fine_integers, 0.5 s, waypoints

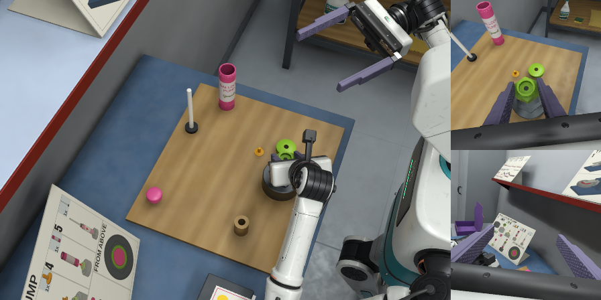R 381 -99 460, 62 78 -7, 78 -61 11, 128. L 409 -61 140, 34 -60 -72, -87 -49 0, 45. Base. Camera 302 650 1239, 19 -52 -84, -93 -36 1
38102,-9858,45987,-17330,-9533,-17026,12800,40880,-6125,13950,22524,-13134,9118,4482,0,0,0

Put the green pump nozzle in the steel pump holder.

38104,-9854,45981,-17332,-9534,-17025,12800,40853,-6105,9268,22533,-13127,9118,3506,-15,1,0
